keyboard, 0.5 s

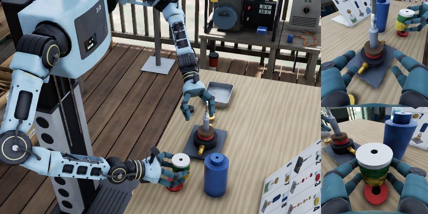R 22 950 869, 88 36 31, 34 0 -94, 51, tips 18 -33 131, 19 34 131, -19 32 131, -19 -33 131. L 110 921 1117, 18 50 -85, -98 0 -21, 74, tips 18 45 131, 19 -45 131, -19 -45 131, -19 46 131. Base. Camera 1017, -2 62 78, 100 4 0

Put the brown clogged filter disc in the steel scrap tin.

R> a11 f9 s6 x15 L> d3 f3 s15 x1
